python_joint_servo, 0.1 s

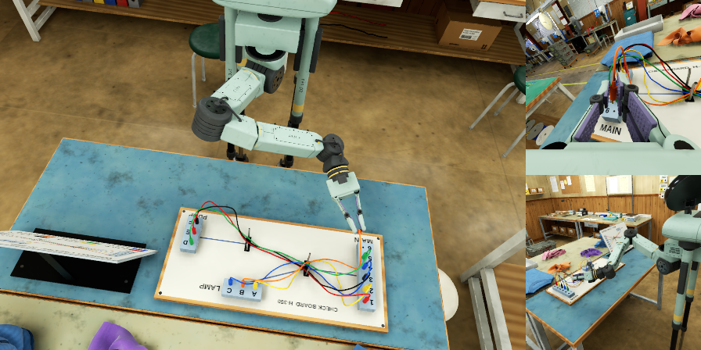R joints 23 107 -101 130 16 -76 -52, 722 336 936, 88 41 -24, 31 -88 -35, 11. Torso joints 592. Base. Camera 1247 90 1860, -58 -3 -82, -14 99 5
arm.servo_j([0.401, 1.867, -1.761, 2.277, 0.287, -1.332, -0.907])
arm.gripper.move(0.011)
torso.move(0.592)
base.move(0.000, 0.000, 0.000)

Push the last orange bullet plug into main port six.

arm.servo_j([0.381, 1.876, -1.886, 2.256, 0.069, -1.239, -0.997])
arm.gripper.move(0.000)
